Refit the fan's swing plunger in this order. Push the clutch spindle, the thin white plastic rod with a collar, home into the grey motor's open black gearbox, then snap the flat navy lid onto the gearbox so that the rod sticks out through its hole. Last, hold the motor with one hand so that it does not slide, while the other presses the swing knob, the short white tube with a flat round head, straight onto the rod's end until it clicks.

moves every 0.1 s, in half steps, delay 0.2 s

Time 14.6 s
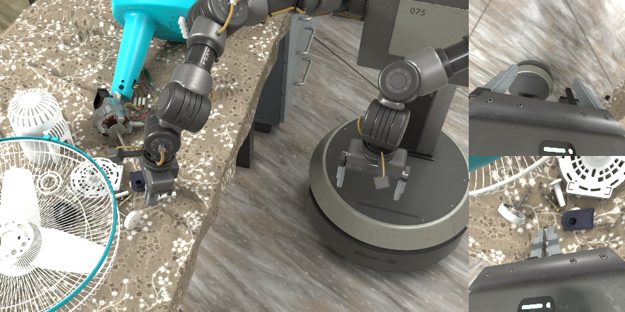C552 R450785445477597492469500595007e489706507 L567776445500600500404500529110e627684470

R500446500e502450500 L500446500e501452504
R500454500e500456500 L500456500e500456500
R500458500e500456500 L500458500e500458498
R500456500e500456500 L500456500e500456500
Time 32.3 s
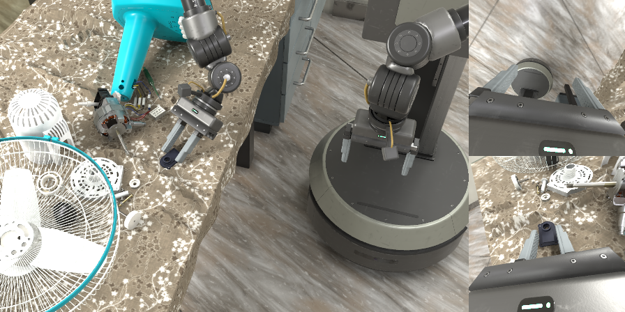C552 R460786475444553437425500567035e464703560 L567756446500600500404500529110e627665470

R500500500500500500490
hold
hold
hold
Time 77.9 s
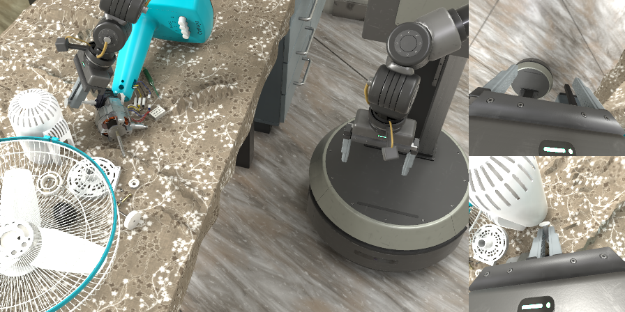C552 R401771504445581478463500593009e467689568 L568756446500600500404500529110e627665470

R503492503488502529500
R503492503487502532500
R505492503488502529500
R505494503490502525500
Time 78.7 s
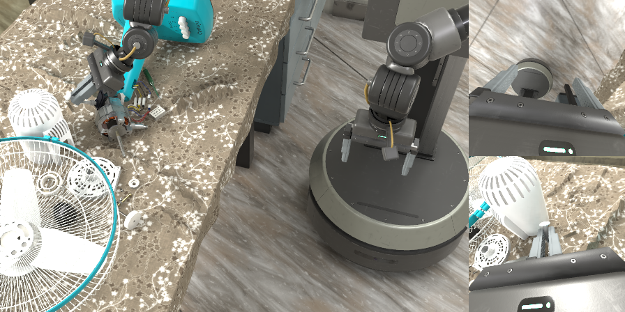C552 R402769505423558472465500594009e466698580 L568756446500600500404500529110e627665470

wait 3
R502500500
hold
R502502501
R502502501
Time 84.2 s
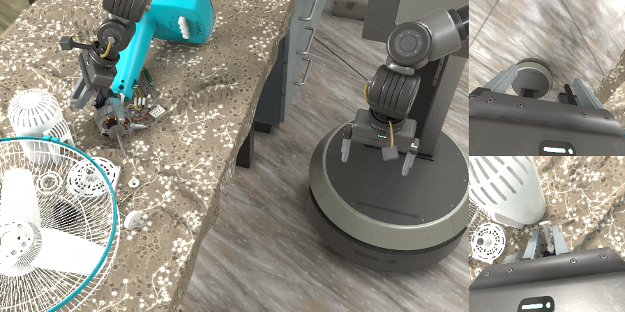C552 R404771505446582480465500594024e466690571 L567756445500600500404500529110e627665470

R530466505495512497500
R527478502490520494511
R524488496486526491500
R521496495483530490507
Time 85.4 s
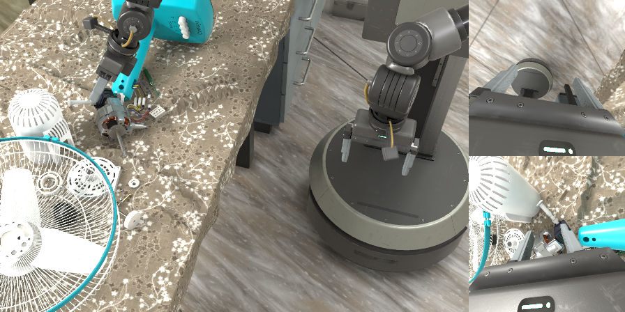C552 R418763504449585484516528595060e468686572 L568756446500600500404500529110e627665470

R519502493484532492500
R519504493484532492506
R519504493483532490500
R517504492483532490506
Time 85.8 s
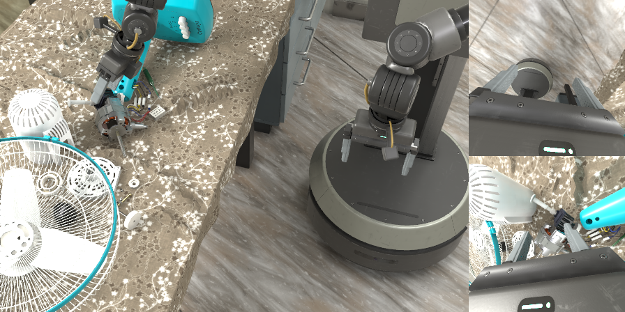C552 R422763503451586485539537584072e467686570 L568756446500600500404500529110e627665470

R517506492483532490500
R517508494483532490506
R517508492482532492500
R517508492484532492506
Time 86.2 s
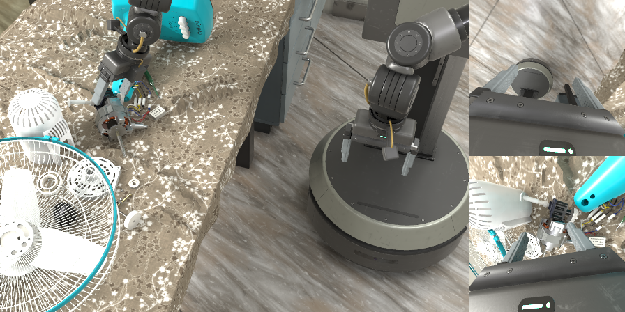C552 R425764502454588485560543568084e467686569 L568756446500600500404500529110e627665470

R517508492483532490500
R517506492483532490504
R515508494486528491500
R513506495488522493500
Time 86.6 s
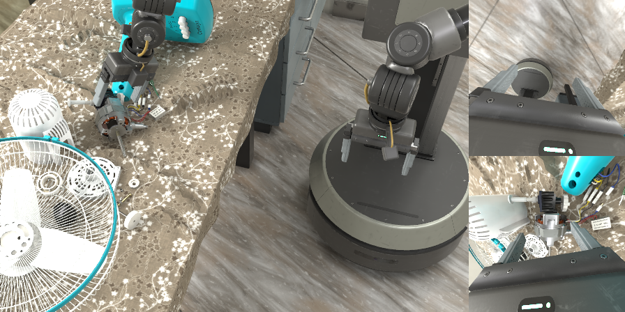C552 R429766500456589485576546546094e467687568 L568756446500600500404500529110e627665470

R507502496493514496500
hold
hold
hold
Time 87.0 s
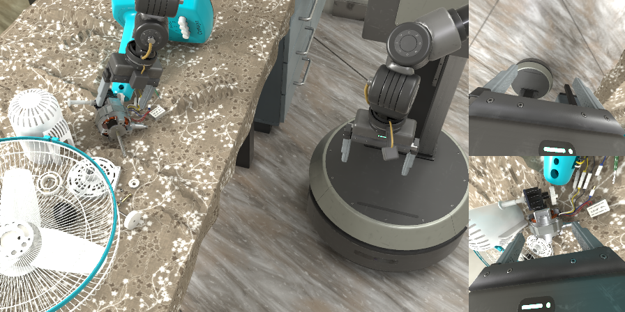C552 R431767499458589484584545531094e467688567 L568756446500600500404500529110e627665470

R496508499
R491518498
R486532495
R482542492
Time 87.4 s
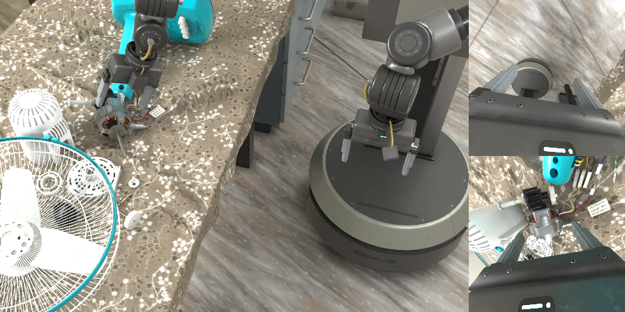C552 R430769499458589484584545531094e467688567 L568756446500600500404500529110e627665470

R482542492
R484534494
R488524495
R491518498
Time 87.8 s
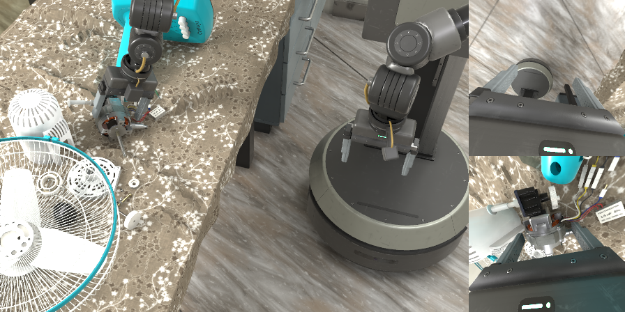C552 R426777497458589485584545531094e466691563 L567756446500600500404500529110e627665470

hold
hold
hold
R500500500499500502460
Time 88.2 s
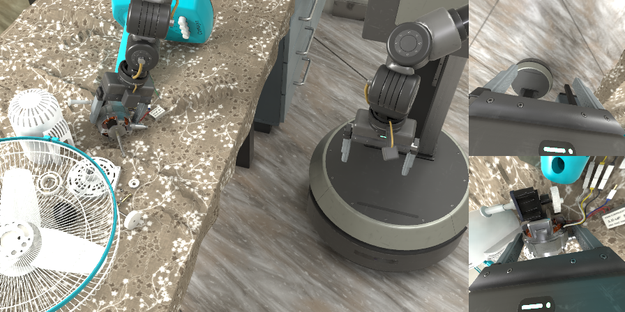C552 R425779497458589485584545531094e466692562 L568756446500600500404500529110e627665470

R500500500499500502460
R500500500500500500460
R502502501500500498460
R502502500500500500490
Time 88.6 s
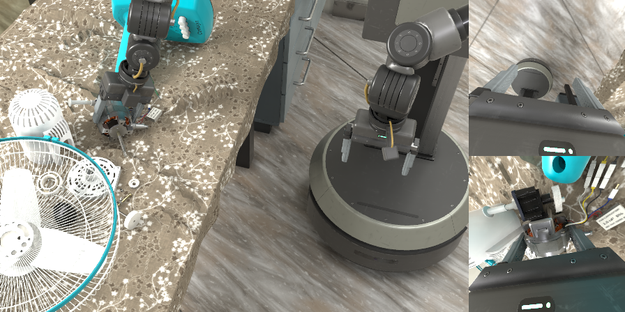C552 R425779497457589484583546531078e466692562 L568756446500600500404500529110e627665470

R502502500500500500490
R502502500500500498490
hold
hold
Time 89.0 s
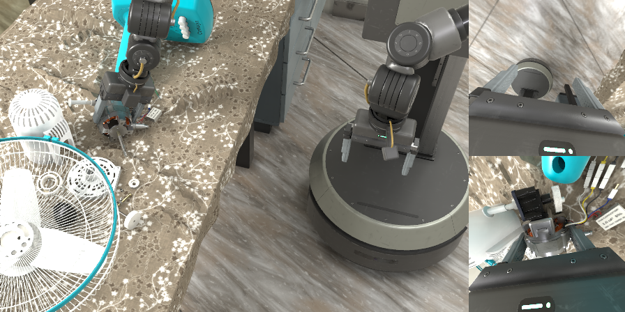C552 R425779497457589484583546531078e466692562 L568756446500600500404500529110e627665470

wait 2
R504498499501498498500
R506492499501496496500
R508484498501496496500e499500504
R512476497503494495500
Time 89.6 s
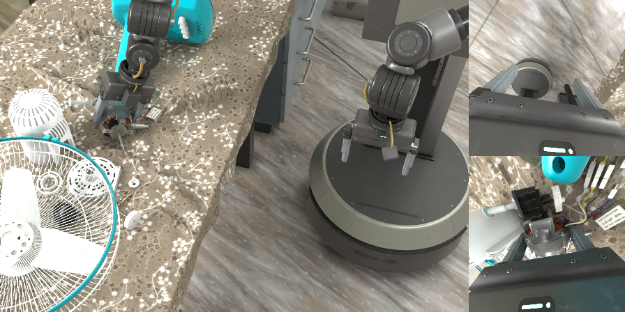C552 R425779497458590484583545533078e466691562 L567756445500600500404500529110e627665470

R523472493503488495500
R537472489501480496500
R547472491503476493500
R547476491503474493500
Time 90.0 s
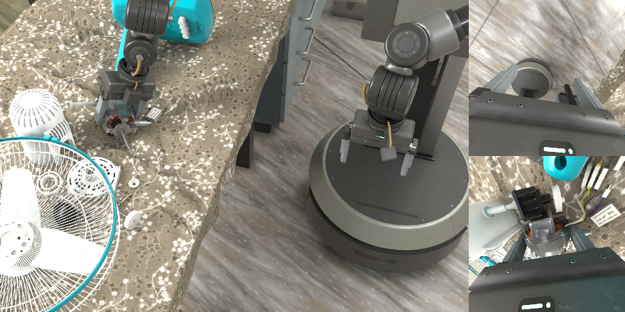C552 R429777495464592483582540541078e466691563 L567756445500600500404500529110e627665470

R539482491501478496500
R527488494500486498500
R514488497500494498500
hold
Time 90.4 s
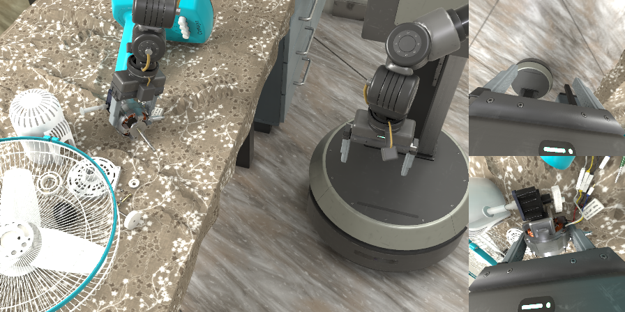C552 R436775494470593480576536554078e466690565 L567756445500600500404500529110e627665470

R504488501
hold
hold
hold
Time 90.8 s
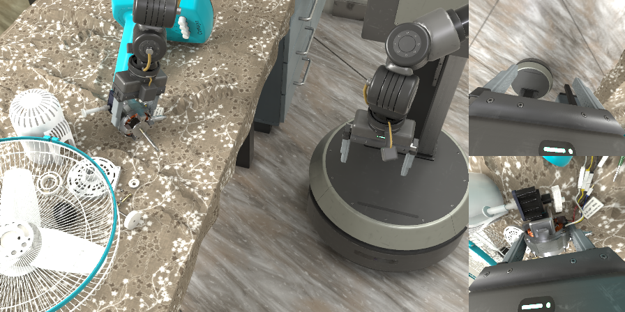C552 R437775494471594480576535554078e466689565 L567756445500600500404500529110e627665470

hold
hold
R506486501
hold
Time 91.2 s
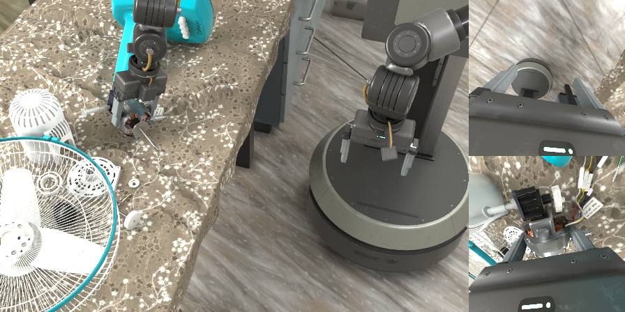C552 R437775494471594480576535554078e466689565 L567756445500600500404500529110e627665470

hold
hold
hold
hold
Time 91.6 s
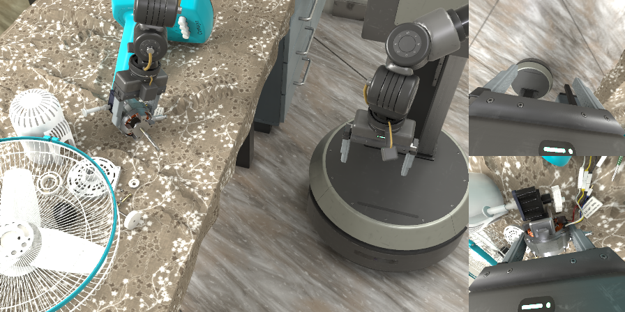C552 R437774494471594480576535554078e466689565 L567756445500600500404500529110e627665470

hold
hold
hold
R511488502498490500500 L496500507503496505495
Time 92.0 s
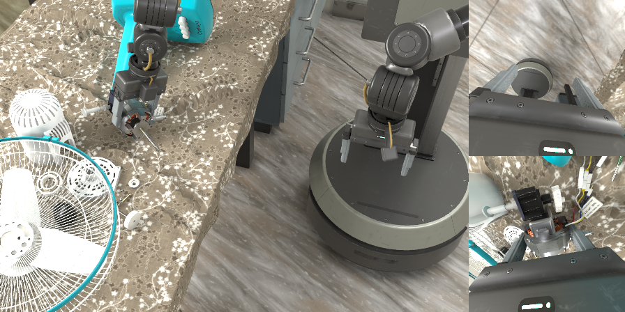C552 R437774494471594480576535554078e466689565 L567756445500600500404500529110e627665470

R519488504500478500500 L487502515509490512485
R524488507500470500500 L477504526515486519500
R528488506500466500500 L472506531518482524484
R530490507502462500500 L469506534521480526500
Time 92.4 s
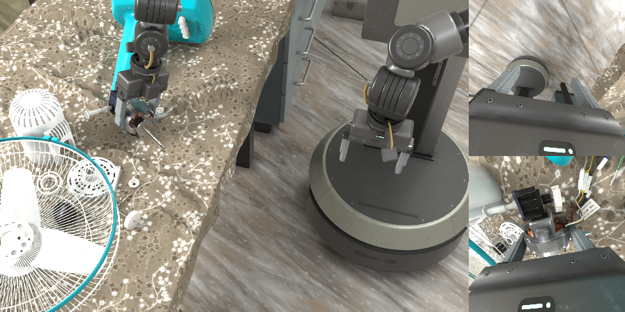C552 R440774494474594477569535564078e466691568 L564757448493600506403492523095e630666466

R529490508502462500500 L467504533521478526490
R529490508502464500500 L467504533521480526500
R527490508500464500500 L469502532521480526490
R527490510500462498500 L469502532521480526500
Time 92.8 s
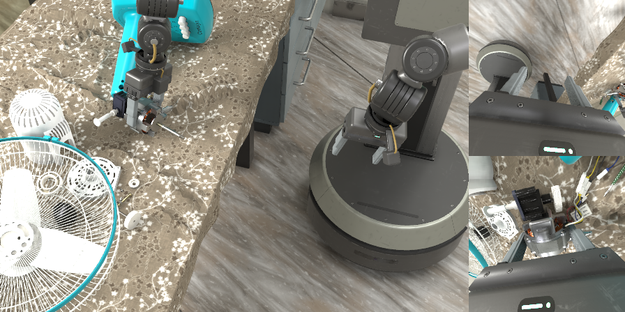C552 R445774496482594472549533581078e466693574 L557758455474595517404473506076e637673456

R529490508501462498500 L469502532521480526491
R527490508502464500500 L468502530520480524500
R525490509502464501500 L468502528520480524490
R525490510500464500500e499518515 L468502530521478526500
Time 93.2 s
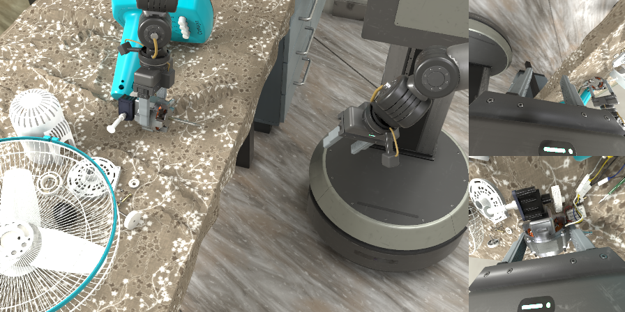C552 R450774497491595470526531591078e465696577 L550759461455586526411457488057e644682448

R525490510500464500500e499520513 L467500533519480526491
R525490510500462500500 L466500531519480526500
R523492511502462500500 L464502529518480524493
R523492511502462500500 L461506528518482523500
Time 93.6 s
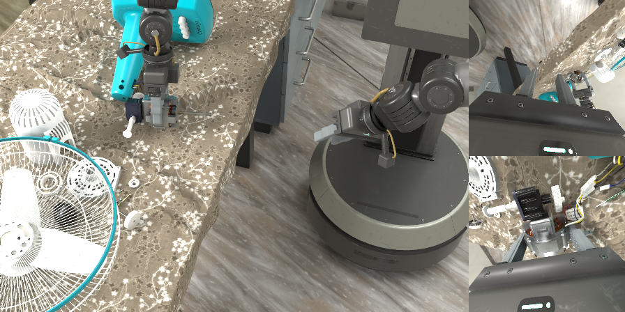C552 R454774499499595470500530595078e465699580 L542759468437572529423445468037e648693443

R521490509502464500500 L457506529518484523495
R521490511502464500500 L454508530515486521500
R519492512502464501500 L450512530514486517496
R519492512500464502500 L446514531512486516500
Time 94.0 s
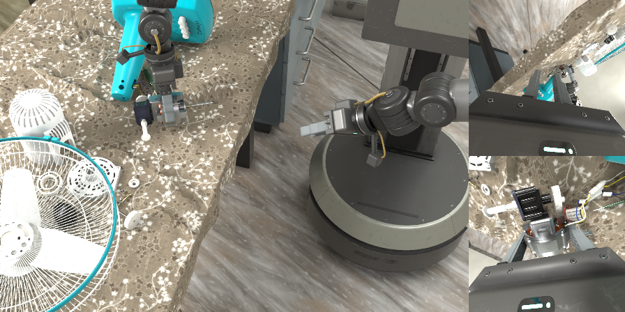C552 R459775501507596472475529592078e465699580 L533761473424558528436440452025e646706441

R519492512500462500500 L446514531512486518495
R520490514502462500500 L445514529512488518500
R519490512502462501500 L445514529512488516495
R517490512502464501500 L447514529512488516500
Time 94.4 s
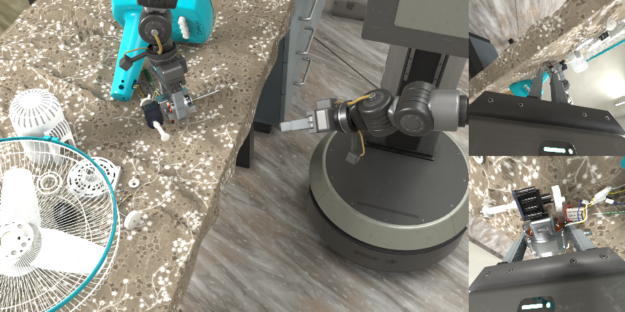C552 R462775503513596475453528584078e465698580 L523764479416548526446438442016e641715443

R517492512502464500500 L447514529512486516497
R515494513502464500500 L445514527512486516500
R515494513500462502500 L445512529512486516500
R513492513500462502500 L447514529512488518500
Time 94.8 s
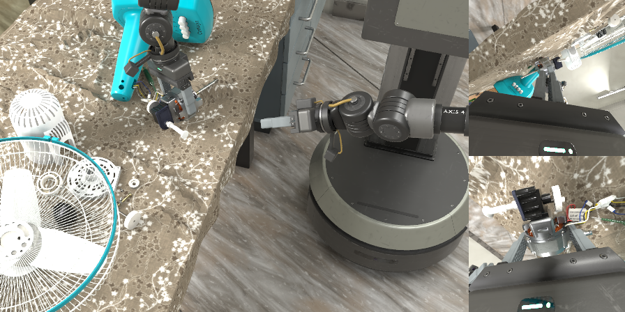C552 R465775505518597481432526569078e466695578 L511767485410537522458439433007e633727448

R513492513500464502500 L451514528510488516493
R513492511502464501500 L462510521507490513500
R513494511502464501500 L477504514506492509500
R511494512502462501500e502488483 L489500507
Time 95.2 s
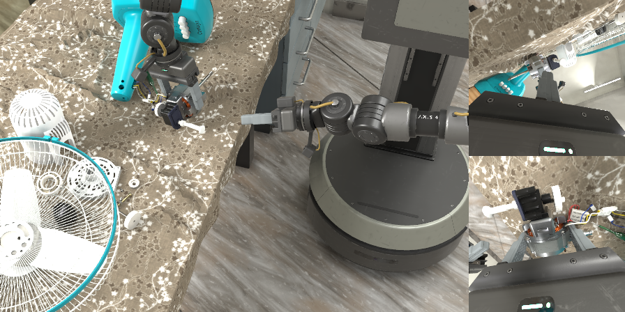C552 R468776508521597488414524546078e466691575 L499771491404525516472441424000e624741458

R511494512500464502500e501494487
R511494510500468500500e503488487 L502498501
R509492510500472500500e504486489
R506492507502482501500e503488487
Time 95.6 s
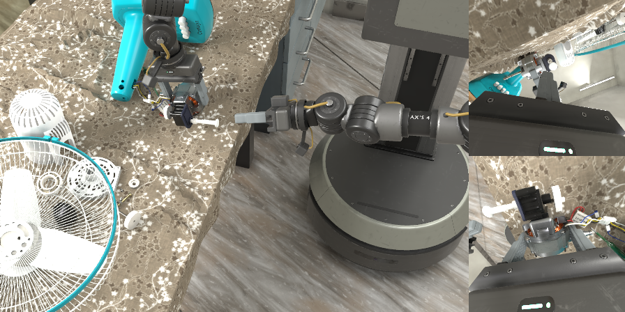C552 R469777510522597494406523525078e467689573 L497771491404523515474442423000e623743460

Re502492491
hold
hold
hold
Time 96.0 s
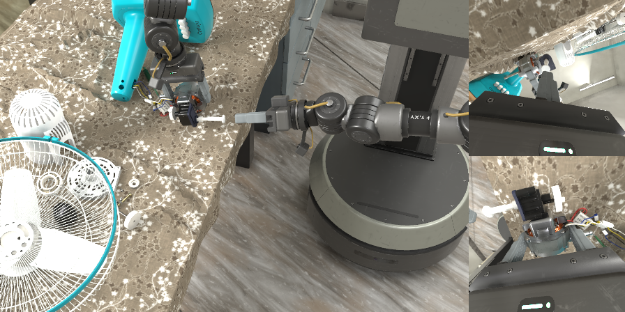C552 R470777511522597497404522514078e467688571 L497771491404523515474442423000e623743460

hold
hold
L504496501
L504494501
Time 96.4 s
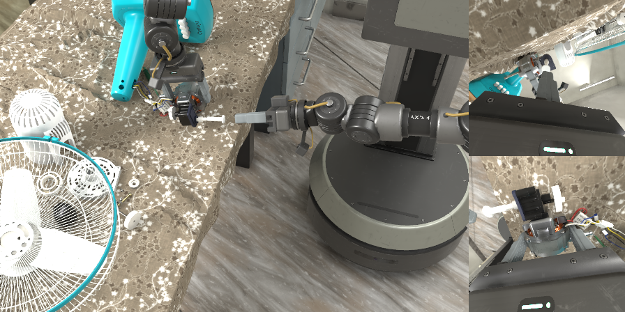C552 R470777511522597497404522515078e467688571 L497771491404523515474442423000e623743460

hold
hold
hold
R504488501 L497500503
R506488501 L491502504
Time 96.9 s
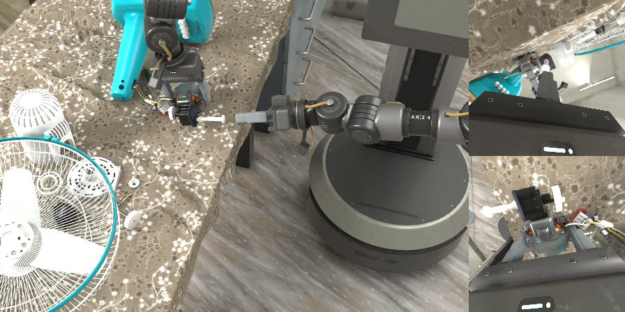C552 R470777511522597497404522515078e467688571 L497771491404523515474442423000e623743460

R506488501 L485504506
R506490499 L481504505
L482504504
L488502503
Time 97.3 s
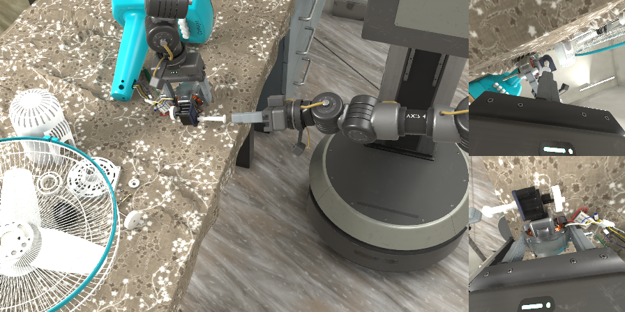C552 R471777511522597497404522515078e467688571 L494772492404523515474442423000e620743463

R502488501 L494500501
L497498503
L499498502
L498500500
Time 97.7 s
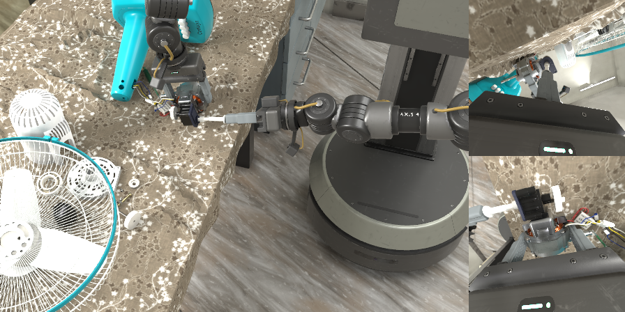C552 R471777511522597497404522515078e467688571 L491773493404523515474442423000e618744465

L498500500
L498500500
L499498502
L499498502
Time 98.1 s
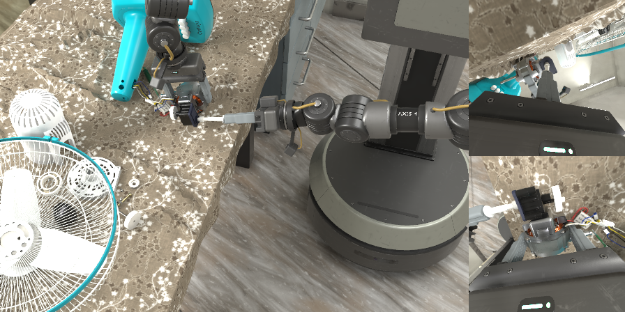C552 R471777511522598497404522515078e467688571 L491773493404523515474442423000e618744465

L499500502
hold
hold
hold
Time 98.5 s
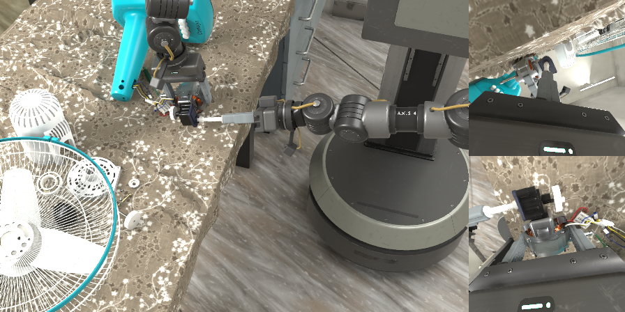C552 R471777511521598497404521516078e467687570 L490773493404522515475442423000e617744466

L508496500
L518494500
L534490496
L544490494
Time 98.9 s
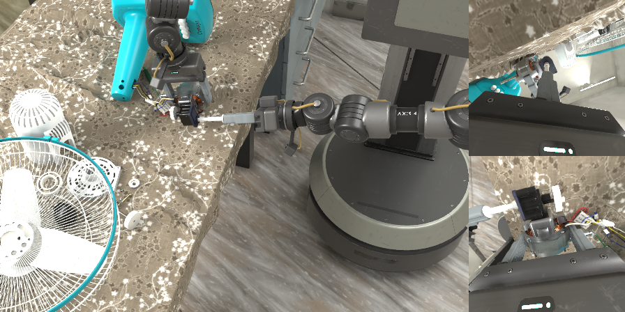C552 R471777511522597497404522515078e467688571 L492773493404523515474442423000e618744465

L534490494
hold
hold
hold
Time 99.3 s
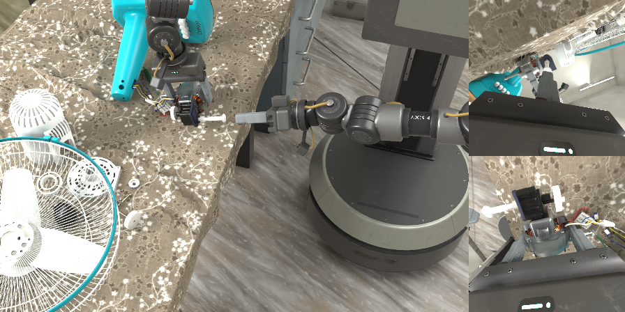C552 R471777511522597497404522515078e467688571 L498771491404523515475442423000e623743460

hold
L504498501
R502490500500502500500 L508496500500500500523
R500490498500510500500 L533486490
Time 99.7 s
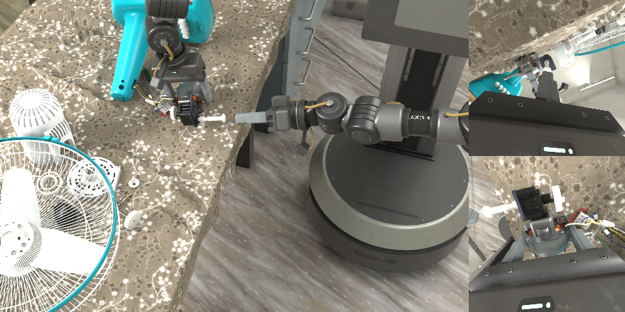C552 R471777511522597497404522515078e467688571 L497771492404523515474442423000e623743460

R497488495500522498500 L561472479500500500540
R494486491500532498500 L579464471500500502540
R493484489500536498500 L583462470500502502540
R491484490500536498500 L576466472500502500540
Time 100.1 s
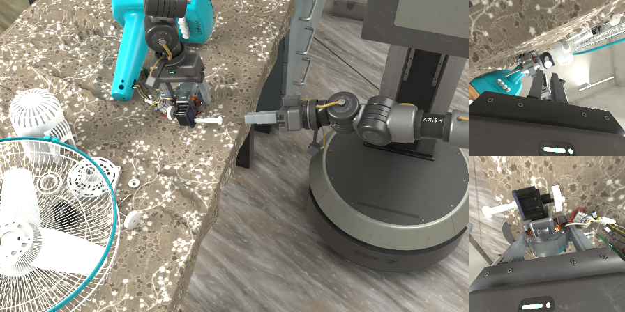C552 R470777510522597493407523528078e467689573 L507767488404523515475442423031e632741452

R489486490500536498500 L566468474500500500532
R489488490500536498500 L548478485
R489488490498536499500 L531484491
R489486490498536499500 L514492497
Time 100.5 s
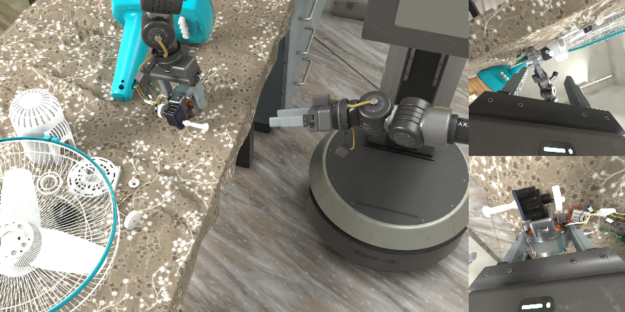C552 R467776507521597487418525551078e466692575 L520761483404523515475442422077e644737444

R487488491500538498500 L506496499
R487488491500538500500
R487488491498536500500
R487486489498536499500
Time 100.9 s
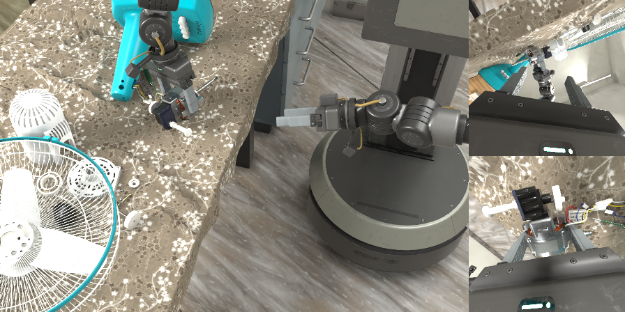C552 R465775505517597481435526571078e466695578 L522760482404523515474442423077e646736443

R487488489498536499500
R487490489498536499500
R485488489498536499500
R486486491498536499500
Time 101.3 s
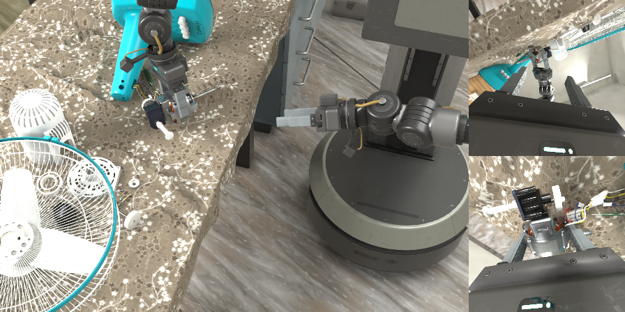C552 R461775503512596475456527586078e465698579 L522760482404523515474442423077e646736443

R486488491498536500500
R486490491498536500500
R484490492498538499500
R484488492498538499500
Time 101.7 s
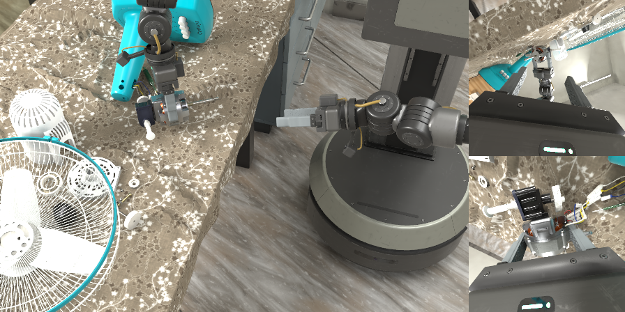C552 R458775501506596472477529593078e465698580 L522760482404523515474442423077e646736443

R484488492498536500500
R481488490498536500500
R481488490496536501500
R482488492496538501500
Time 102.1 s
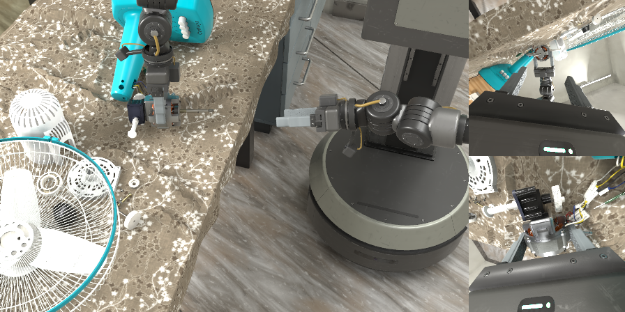C552 R453775499498595470506530595078e465698579 L522761482404523515474442423077e646736443

R482488492498536500500
R480488492498536500500
R480488494498536500500
R480488494496536501500
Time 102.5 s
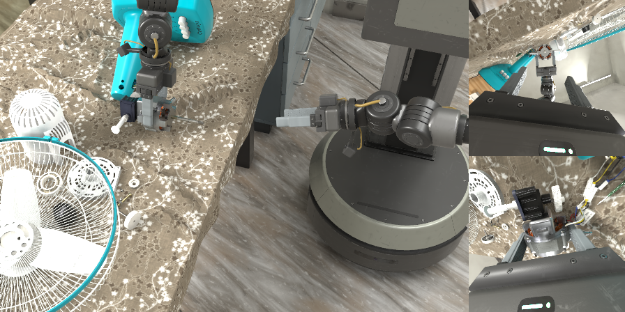C552 R449774497490595470528531591078e465696577 L522761482404523515474442423077e646736443

R478488495497536503500
R478490493497536503500
R478488493499538502500
R480488494498538500500e500494475
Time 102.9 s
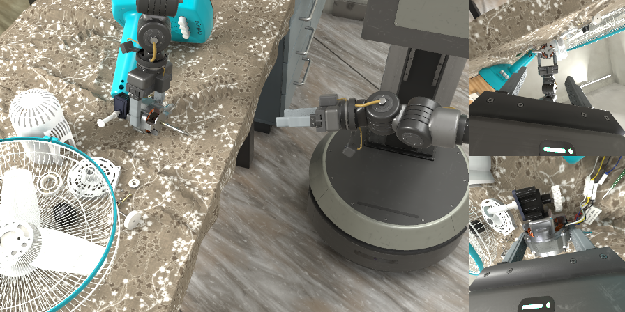C552 R444774496481594473551533580078e466693574 L522761482404523515474442423077e646736443

R480488494496536501500e501494477
R475490500497534503500
R472490503497534505500
R466490506495534505500
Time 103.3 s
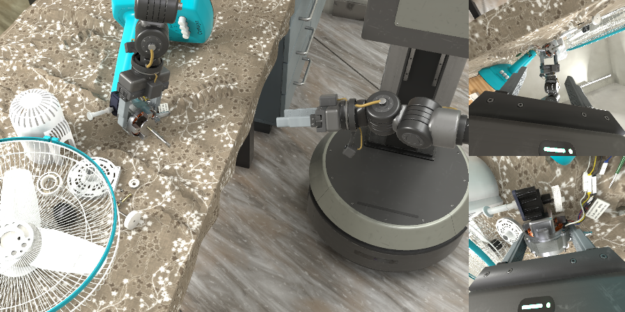C552 R438775494473594478572535561078e466690567 L522761482404523515474442423077e646736443

R463492507496530507500
R459494510496528507500
R463496511496526509500
R473500508494518510500
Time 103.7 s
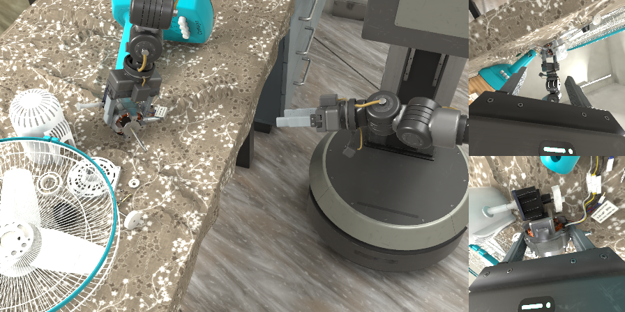C552 R430775495465592483582539542078e466690563 L522761482404523515474442423077e646736443

R485504508494510508500
R495504505495506505500
R501500504
R504496499
